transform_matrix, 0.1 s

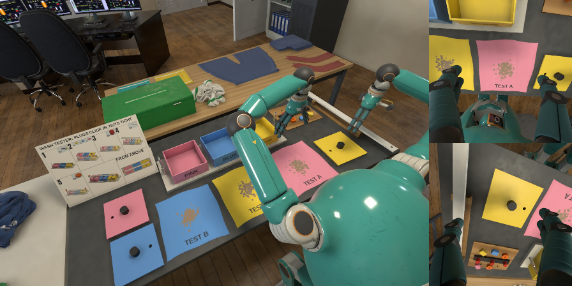R 357 -366 157, 2 8 -100, -33 94 7, 126, tips 0 -75 146, 12 74 147, -12 74 147. L 437 -47 208, 0 0 -100, 0 -100 0, 126, tips 0 75 145, 12 -74 147, -12 -74 147. Base. Camera -79 500 850, 66 -24 -71, -42 -90 -9
right matrix: -0.944 -0.329 0.016 0.357 -0.327 0.941 0.083 -0.366 -0.042 0.073 -0.996 0.157; gripper: 0.126; thumb: 0.000 -0.075 0.146; index: 0.012 0.074 0.147; middle: -0.012 0.074 0.147
left matrix: 1.000 0.000 0.000 0.437 0.000 -1.000 0.000 -0.047 0.000 0.000 -1.000 0.208; gripper: 0.126; thumb: 0.000 0.075 0.145; index: 0.012 -0.074 0.147; middle: -0.012 -0.074 0.147
base: 0.000 0.000 0.000

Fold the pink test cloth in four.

right matrix: -0.921 -0.389 0.016 0.360 -0.386 0.917 0.096 -0.358 -0.052 0.083 -0.995 0.152
left matrix: 1.000 0.000 0.000 0.437 0.000 -1.000 0.000 -0.047 0.000 0.000 -1.000 0.207
